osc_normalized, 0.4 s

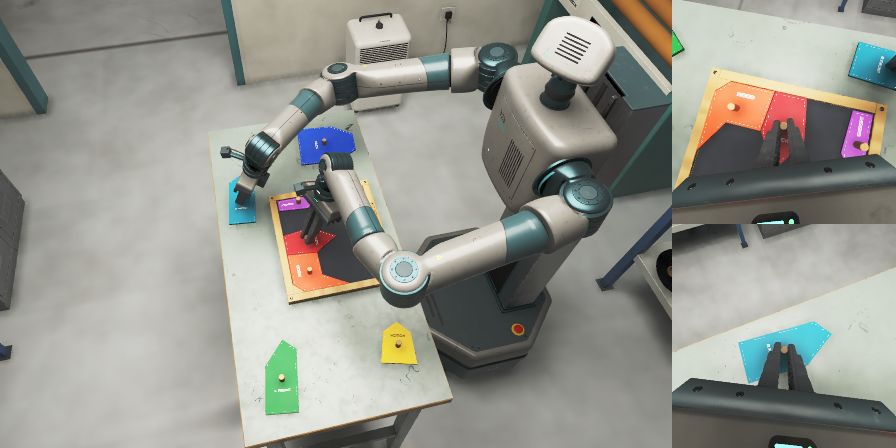R 820 -182 25, 32 -18 -93, -50 -86 0, 13. L 656 3 36, 34 13 -93, 36 -93 1, 13. Base. Camera 758 757 1231, -13 -54 -83, -97 22 1

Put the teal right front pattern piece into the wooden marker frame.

[0.000, 0.000, 0.000, 0.000, 0.000, 0.000, 1.00, 0.001, -0.001, -0.004, 0.007, 0.002, -0.001, 0.26, 0.000, 0.000, 0.000]
